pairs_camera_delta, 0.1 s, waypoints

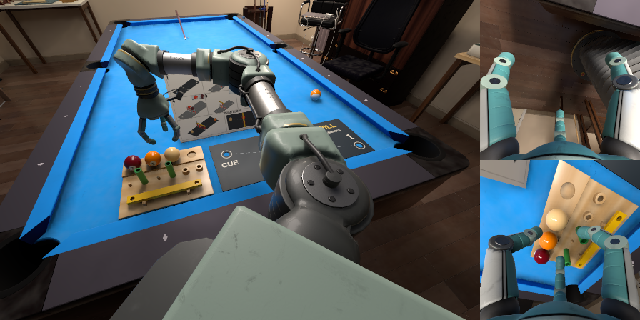R -258 -84 642, 0 68 73, 19 71 -67, 63, tips 0 -40 146, 34 20 146, -34 20 147. L -442 298 170, 0 68 73, 50 -63 59, 142, tips 0 82 147, 71 -41 147, -71 -41 147. Base. Head -60 47. Camera 555, 0 -68 -73

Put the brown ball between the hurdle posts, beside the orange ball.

R: position x=-89 y=+20 z=-11 rotation rx=+0.5 ry=-2.0 rz=-1.6 grip=+1 thumb thumb_x=+0 thumb_y=+0 thumb_z=+0 index index_x=+0 index_y=+0 index_z=+0 middle middle_x=+0 middle_y=+0 middle_z=+0 | L: position x=+0 y=+0 z=+0 rotation rx=+0.1 ry=+0.0 rz=+0.0 | base forward=+0 left=+0 turn_left=+0.0 | head pan=+1.0 tilt=-0.1
